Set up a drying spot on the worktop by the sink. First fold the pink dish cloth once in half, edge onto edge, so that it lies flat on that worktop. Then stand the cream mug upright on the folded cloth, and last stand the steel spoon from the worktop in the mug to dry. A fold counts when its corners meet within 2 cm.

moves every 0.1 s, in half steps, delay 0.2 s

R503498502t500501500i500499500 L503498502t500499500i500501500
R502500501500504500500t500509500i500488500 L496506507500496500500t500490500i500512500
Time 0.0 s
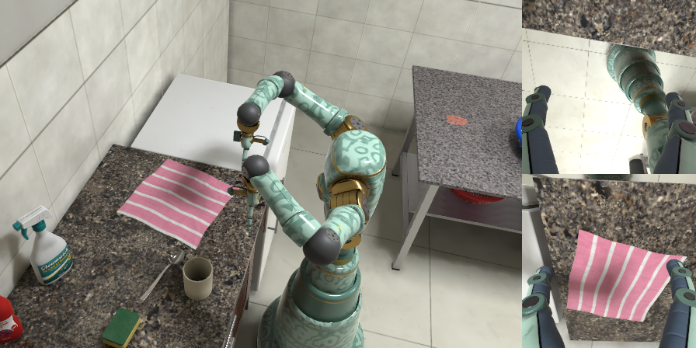C545 R508763526500600500488500401083t500451596i500549597e535731582 L514756463500600500512500599083t500550596i500451597e554727417

R501504503500508500500t500512500 L485520512500492500500t500488500
R497508505500514500500t500511500i500489500 L470536521500484500500t500489500i500511500
R494510506500520500500t500508499i500490499 L455552528500476500500t500492499i500510499
R494512506499526502500t500507500i500489500 L447562534499472502500t500494500i500511500
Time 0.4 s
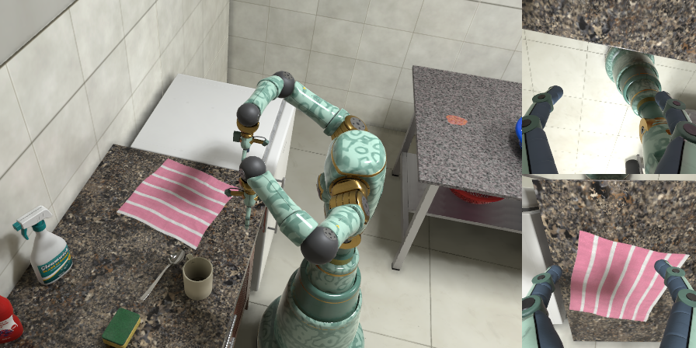C545 R508764526500600500484500401068t500460597i500538597e535731582 L511759465500600500508500600068t500540597i500461597e553727418

R494514506499530502500t500506500i500489500 L443566537499472502500t500495500i500511500e443510537
R493516507500530500500t500506500i500488500 L441568536500472500500t500495500i500512500
R491516506500530500500t500506500i500495500 L441570536500470500500t500494500i500505500
R492514505500530500500t500507500i500495500 L441570536499470502500t500493500i500505500
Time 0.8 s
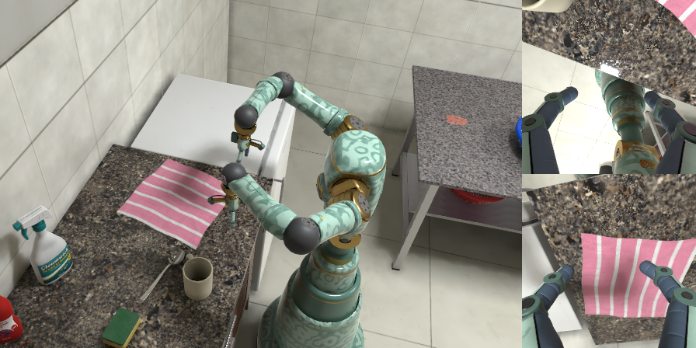C545 R506767527500600500464500407048t500468597i500527597e535732583 L499773472500600500487500599049t500532597i500473597e543727424

R492514505500530500500t500507500i500496500 L443568537501470503500t500492500i500504500
R492514505500530500500t500503500i500499500 L443568537502470501500t500492500
R492514505500528500500t500510498i500483495 L441568536500470500500t500495499i500510498
R494516506500528500500t500503499i500497499 L441568536500470500500t500483495i500526490
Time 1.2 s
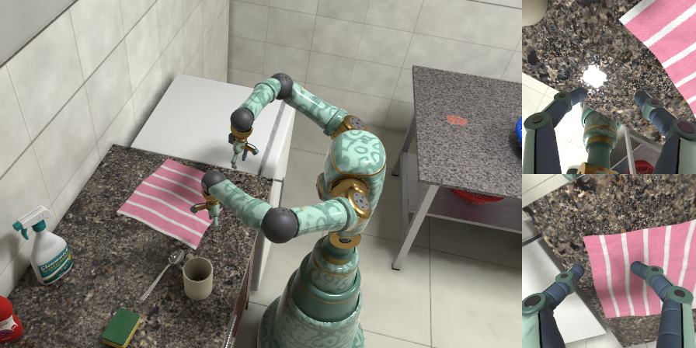C545 R503770528500600500444500417034t500476597i500521597e535733583 L485789480500600500465500594034t500524597i500479597e531731435

R493516507500530500500t500513497i500482494 L444568535499470502500t500499500i500499500
R492514505499530502500t500499501i500507502e499498497 L454562530499476502500i500493502
R492514505499530502500i500507502e499498497 L467552521500482500500
R495514504500528500500 L481546511502488501500
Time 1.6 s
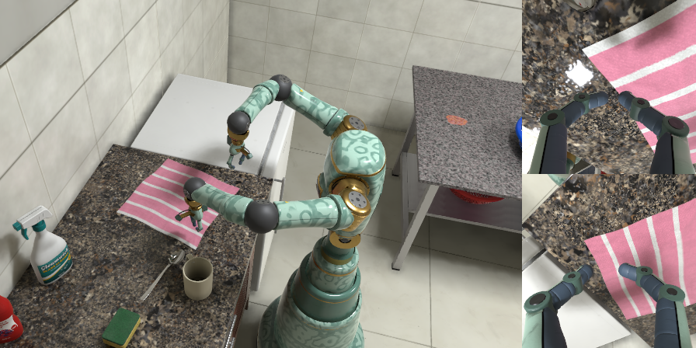C545 R501774529500600500427500431014t500485595i500509594e534735583 L472804487500600500445500583012t500514595i500492594e521740448

R495514504500526500500 L491542506
R495510504500522500500 L499536502
R496506502500514500500 L502532501
R499502502500508500500 L504524501
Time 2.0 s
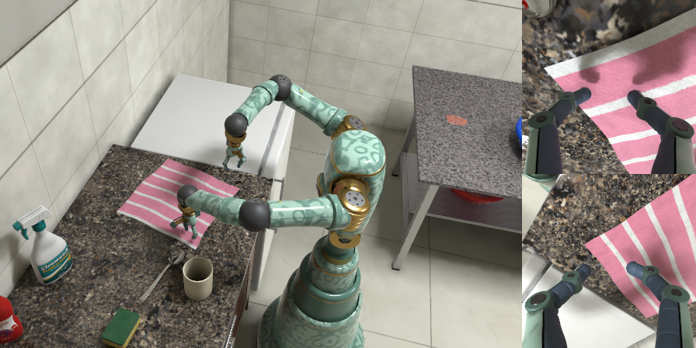C545 R499777530500600500415500448027t500481596i500519597e534735583 L468814490500600500439500579027t500520596i500481597e517748455

hold
R500500500
Lt500496500i500505500
Lt500491498i500513497
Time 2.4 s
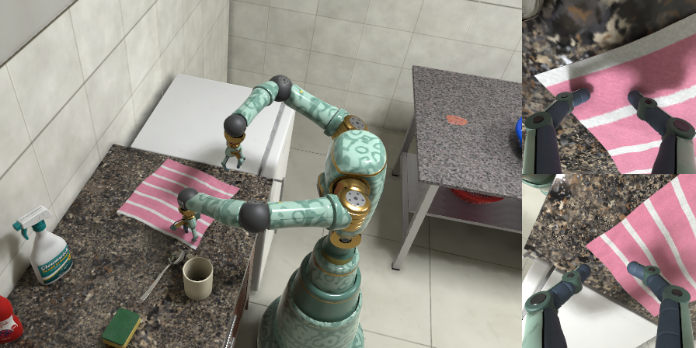C545 R499778530500600500412500453028t500481597i500519597e534735583 L468817490499600500439499579028t500520596i500481596e517750456

Lt500485495i500521493
Li500519493
R506496499 L505508496498500499500t500493499i500509498
Lt500499503i500500502
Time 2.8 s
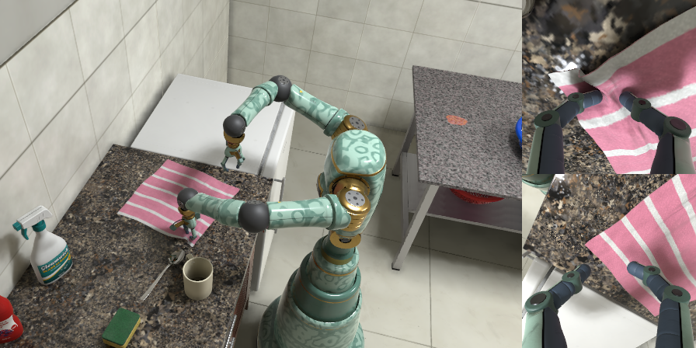C545 R498778530500600500412500452028t500481597i500519597e534735582 L468817490499600501439499579005t500510592i500494592e517750456

Lt500501503i500498503
Lt500502503i500497503
hold
L508506495i500496502
L515504495498496499500t500507503i500491503
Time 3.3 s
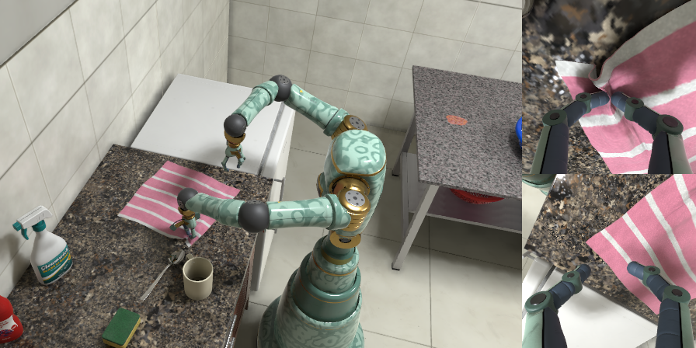C545 R499778530500600500412500452028t500481597i500519597e534735583 L468817490499600500439499579001t500507593i500495593e517750457

L524500496499492497500t500514503i500484503
L533500497499490497500t500518503i500480503
L540500500500486500500t500517502i500481502
L550502499500484500500t500515501i500482501e507494474
